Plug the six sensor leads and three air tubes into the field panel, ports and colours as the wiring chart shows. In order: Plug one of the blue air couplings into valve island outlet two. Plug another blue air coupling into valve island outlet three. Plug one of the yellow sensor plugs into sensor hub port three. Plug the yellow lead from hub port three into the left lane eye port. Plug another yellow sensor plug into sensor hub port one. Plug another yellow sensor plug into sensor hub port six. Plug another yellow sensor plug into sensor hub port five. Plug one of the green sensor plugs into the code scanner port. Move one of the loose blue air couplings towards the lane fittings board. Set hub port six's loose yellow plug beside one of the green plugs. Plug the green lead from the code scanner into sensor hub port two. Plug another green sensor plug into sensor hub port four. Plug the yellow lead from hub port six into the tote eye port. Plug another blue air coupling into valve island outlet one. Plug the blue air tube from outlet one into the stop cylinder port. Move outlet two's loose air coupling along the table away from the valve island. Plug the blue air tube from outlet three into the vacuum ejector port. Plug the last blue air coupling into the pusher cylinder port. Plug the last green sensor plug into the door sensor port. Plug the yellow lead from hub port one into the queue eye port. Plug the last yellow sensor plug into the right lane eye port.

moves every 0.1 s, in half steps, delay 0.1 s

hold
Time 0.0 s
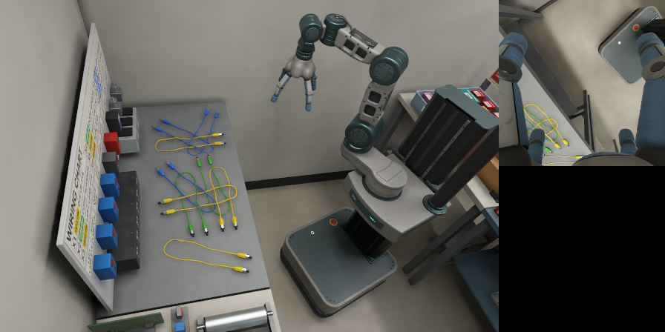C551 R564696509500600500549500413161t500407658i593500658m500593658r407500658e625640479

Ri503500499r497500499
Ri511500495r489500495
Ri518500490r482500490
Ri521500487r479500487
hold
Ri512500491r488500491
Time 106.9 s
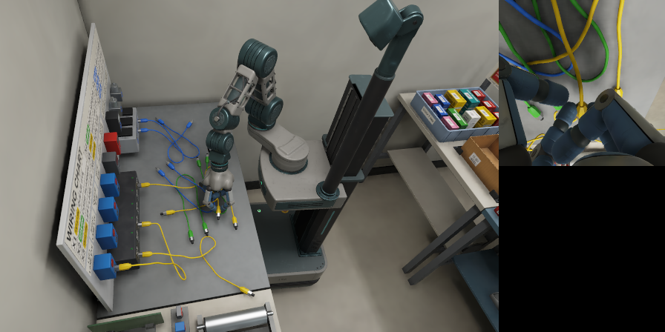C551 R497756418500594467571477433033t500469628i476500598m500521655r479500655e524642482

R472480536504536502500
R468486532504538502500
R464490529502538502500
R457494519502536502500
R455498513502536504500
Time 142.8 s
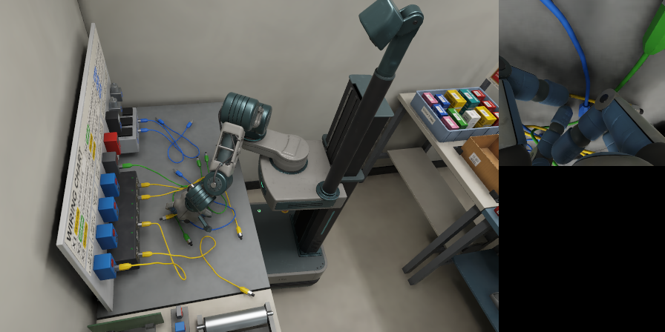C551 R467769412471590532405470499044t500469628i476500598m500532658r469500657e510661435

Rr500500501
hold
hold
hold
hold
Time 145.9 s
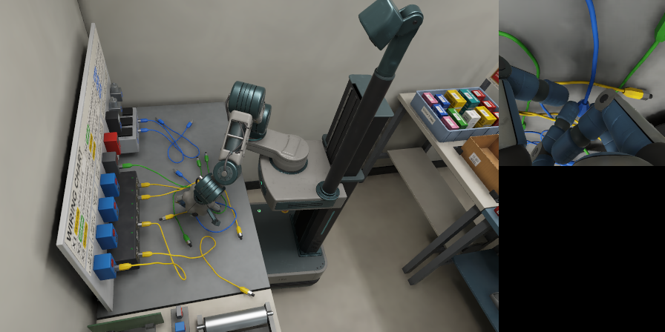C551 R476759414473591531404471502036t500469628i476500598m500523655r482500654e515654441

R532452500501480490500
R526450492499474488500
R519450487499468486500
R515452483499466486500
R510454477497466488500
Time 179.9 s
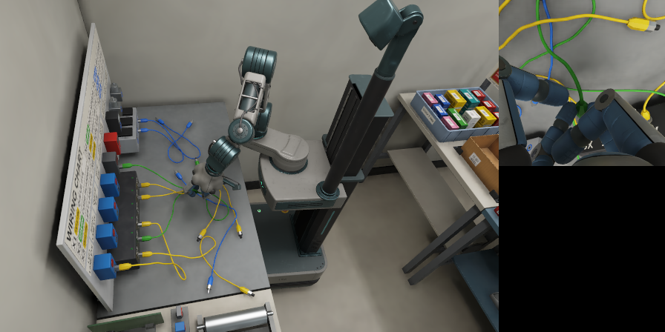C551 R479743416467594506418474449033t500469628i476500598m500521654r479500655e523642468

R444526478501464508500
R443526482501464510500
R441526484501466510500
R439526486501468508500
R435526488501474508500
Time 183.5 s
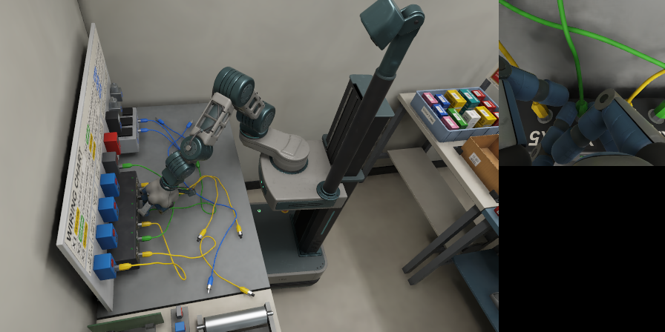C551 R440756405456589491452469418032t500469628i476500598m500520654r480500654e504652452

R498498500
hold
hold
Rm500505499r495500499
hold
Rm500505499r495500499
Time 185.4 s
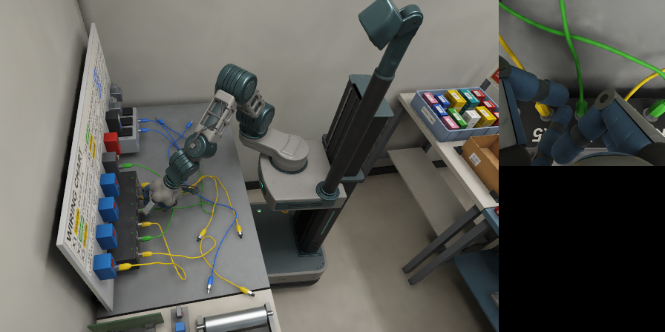C551 R446752407456589490455469416043t500469628i476500598m500531657r469500658e510648457

R569476515502476496500
R571478515504472496500
R573482513504468496500
R573488513502466494500
R573490511502464496500
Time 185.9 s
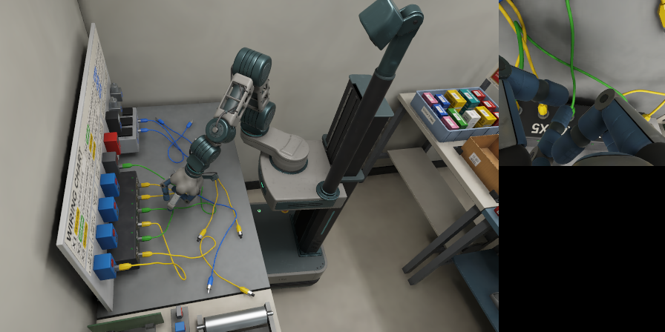C551 R463747410461590483474471408043t500469628i476500598m500531657r469500658e518643468

R573492509502464496500
R570498499500464496500
R565506485500464498500
R556518470500466500500
R547530459498468500500
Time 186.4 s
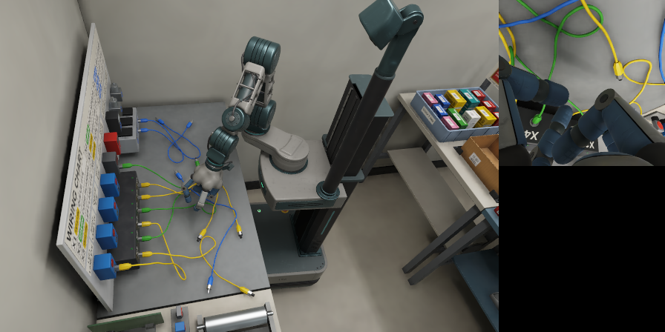C551 R484746409471591471508472404043t500469628i476500598m500531657r469500658e525641478

R533538462498472498500
R522538472498476500500
R511528481498482500500
R505516490498490500500
R500506498498496500500
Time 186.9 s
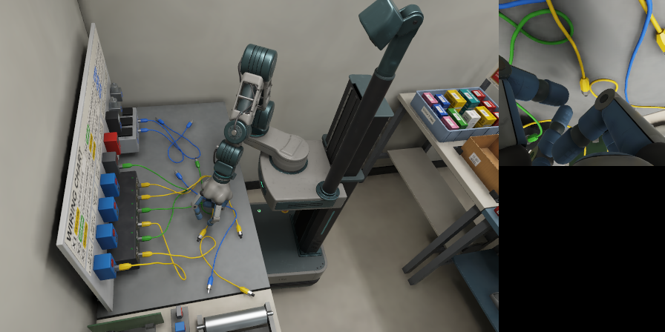C551 R491754401478591464528471409043t500469628i476500598m500531657r469500658e522642470

R500502500500498500500
R500500500
hold
R500502500
R498514500500496500500
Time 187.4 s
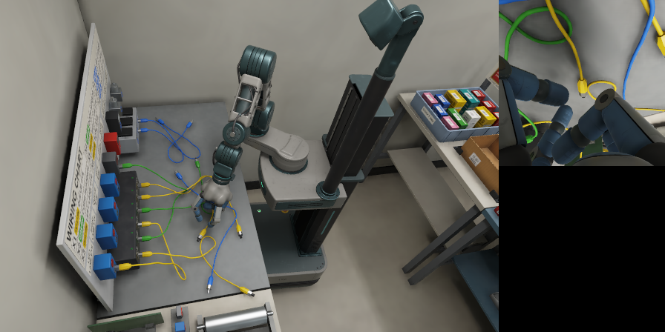C551 R491755401479591464530471409043t500469628i476500598m500531657r469500658e522642469

R496528500500492500500
R496536500500490500500e489518481
R496536500498492500500e486518479
R498534500
R498534498
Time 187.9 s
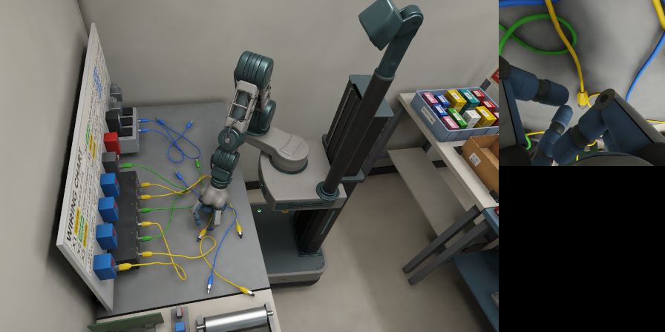C551 R490763401481591462536470412043t500469628i476500598m500531657r469500658e518646463

R498528494
R495518488
R495508486
R497502490
hold
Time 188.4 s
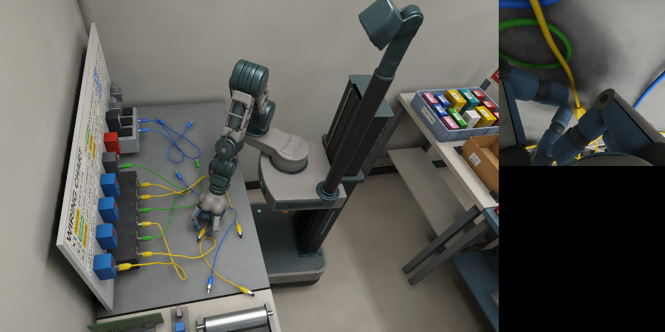C551 R489769398481590462536470412043t500469628i476500598m500530657r469500658e516648458

R500500498
hold
hold
R496498500500492500500
R492496501500484500500
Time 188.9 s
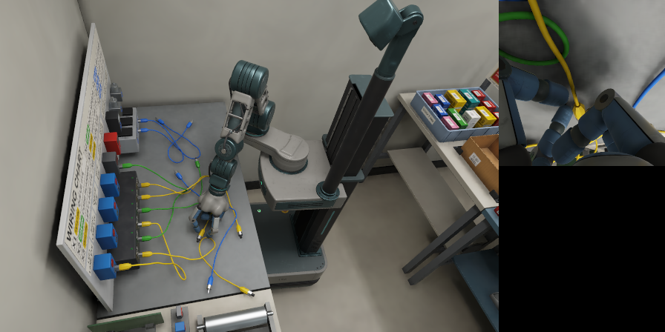C551 R489769398482590462537470412043t500469628i476500598m500530657r469500658e515648458

R490498501500484500500
R492502499500486500500
R494502498
hold
hold
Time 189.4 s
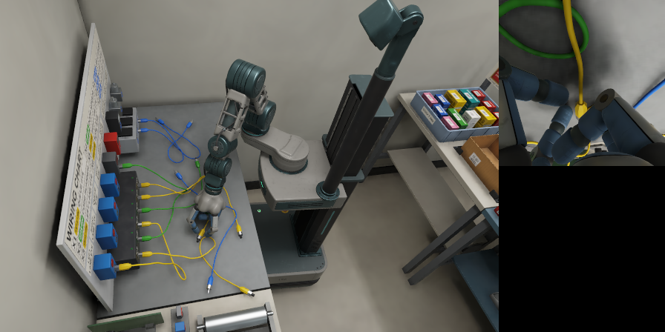C551 R487768397486590460546470417043t500469628i476500598m500530657r469500658e513649459

hold
Rm500495501r505500501
Rm500488495r512500495
R500502500500500500500m500488495r512500495
Rm500488495r512500495
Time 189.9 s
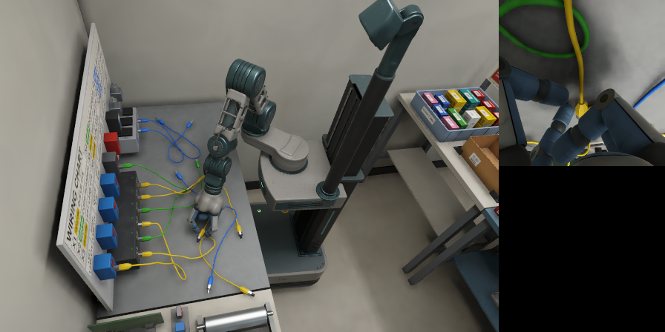C551 R487768397486590459546470417040t500469628i476500598m500528657r474500657e513649459

Rm500488494r512500494
Rr512500494
Rr512500494
hold
Rm500489495r511500494
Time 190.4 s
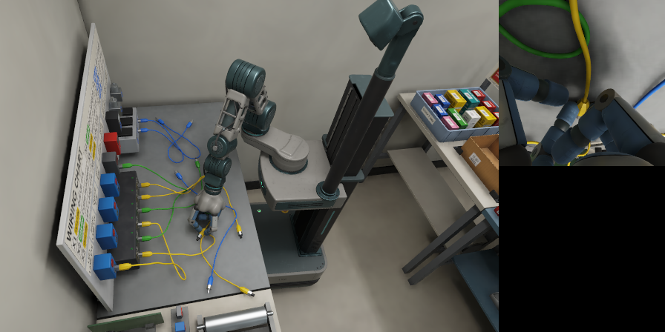C551 R487768397486590459546470417035t500469628i476500598m500522654r482500653e513649459

hold
hold
Rm500505499r495500499
hold
Rm500505499r495500499
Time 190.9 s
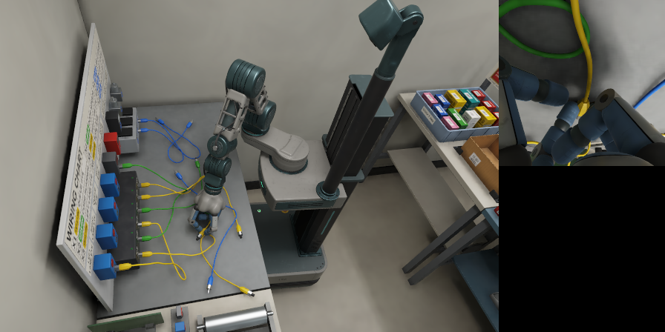C551 R487768398486590459546470417036t500469628i476500598m500523654r481500653e513649459

Rm500506499r495500499
Rm500505502r491500502
Rm500501502r493500503
Rm500498502r498500503
Rm500498502
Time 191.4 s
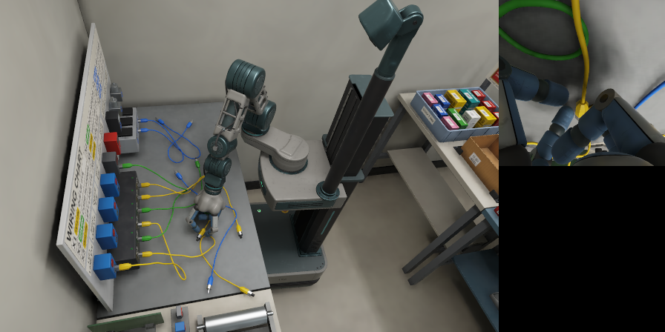C551 R487769398486590460546470417043t500469628i476500598m500531654r471500654e513649459

Rm500500502r500500502
Rm500501502r499500502
hold
Rr499500501
R500500502
R504500506
R507502510
R507502508
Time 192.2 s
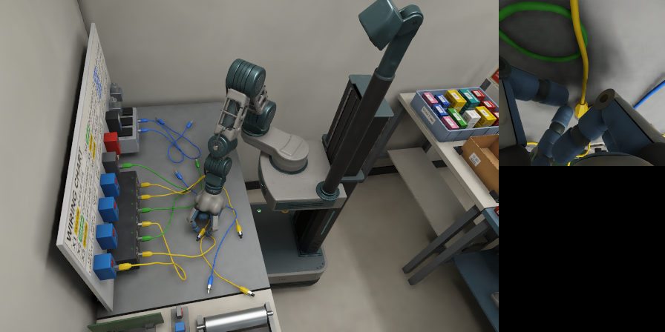C551 R488769398486590460546470417043t500469628i476500598m500530657r469500657e513649459

hold
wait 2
Rm500495501r505500501
Rm500488495r512500495
Rm500488495r512500495
Rm500488495r512500495
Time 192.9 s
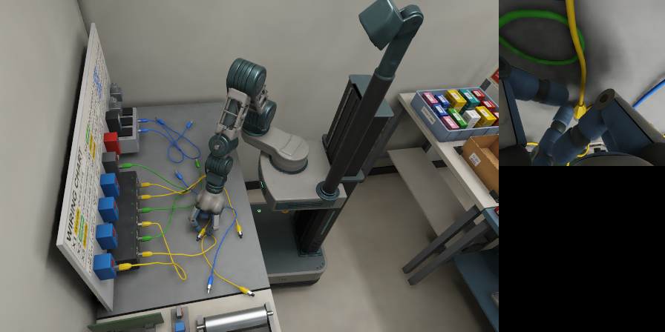C551 R488768399486590459546469417041t500469628i476500598m500528658r474500657e514648460

Rm500488495r512500494
Rm500488494r512500494
Rr512500494
Rr511500494
Rr511500494
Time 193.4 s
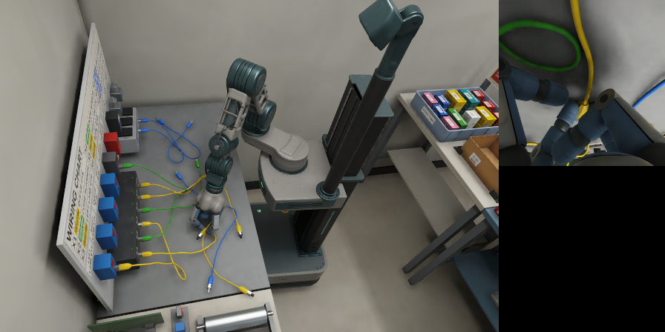C551 R488769399486590459546470417035t500469628i476500598m500523655r482500653e514648460

hold
hold
R496488502
R492478503
R480480503
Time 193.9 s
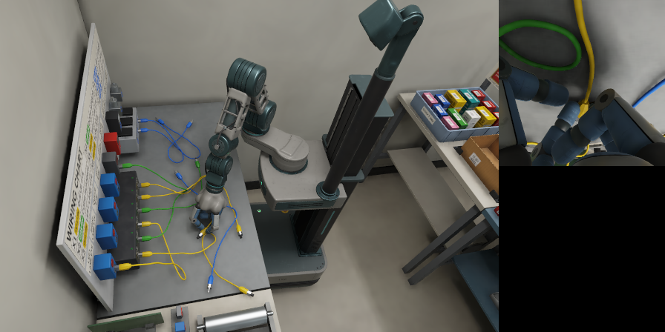C551 R488768399486590460546470417034t500469628i476500598m500522654r484500652e514648461

R468492506
R464504507
R470512506
R484514503
R494514500
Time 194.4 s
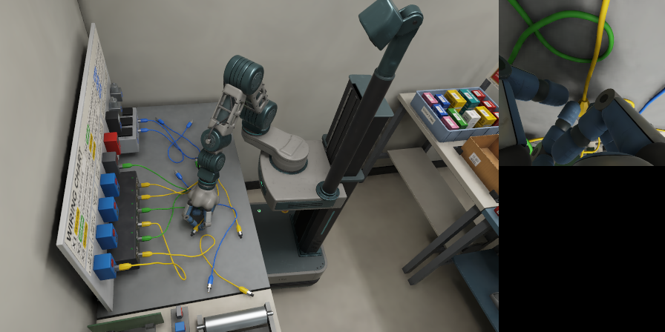C551 R481767401486591460546470417034t500469628i476500598m500522654r484500652e511648462

R500510500
R500504502
R500504502500500500500
hold
Rm500505499r495500499
